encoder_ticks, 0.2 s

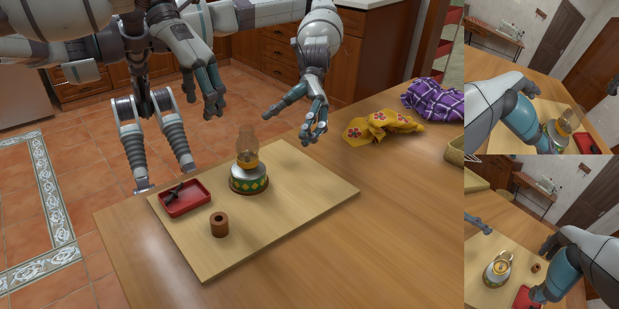R joints 148 32 -88 119 -104 84 -101, 648 48 1078, 2 2 -100, 98 19 3, 75, tips 21 10 153, 34 105 155, 9 105 154. L joints 56 93 -30 130 81 -13 77, 636 261 958, 17 -86 -47, -98 -19 -1, 119, tips 21 13 152, 30 -130 153, 6 -130 155. Torso joints 293. Base. Camera 1278 -120 1388, -77 28 -57, 38 92 -7
3737,2413,1041,3407,866,2998,899,75,21,10,153,34,105,155,9,105,154,2687,3101,1704,3530,2965,1902,2923,119,21,13,152,30,-130,153,6,-130,155,293,0,0,2048

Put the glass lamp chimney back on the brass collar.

3738,2415,1041,3407,869,3001,895,75,21,10,153,34,105,155,9,105,154,2686,3104,1705,3530,2978,1904,2912,119,21,14,152,30,-130,154,6,-130,155,292,0,0,2048
